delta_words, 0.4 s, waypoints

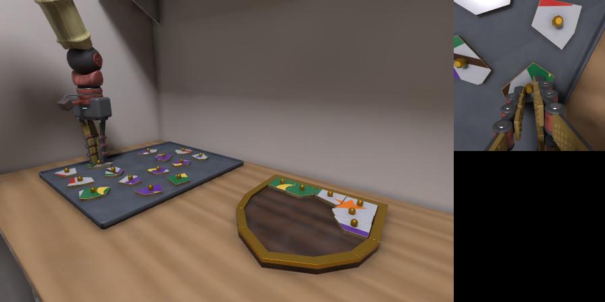R -386 230 678, 0 100 0, -97 0 26, 11. Base. Camera 265, 0 29 96, 100 -1 0

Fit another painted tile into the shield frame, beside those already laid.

R right 1 up 8 close 11 B500500500
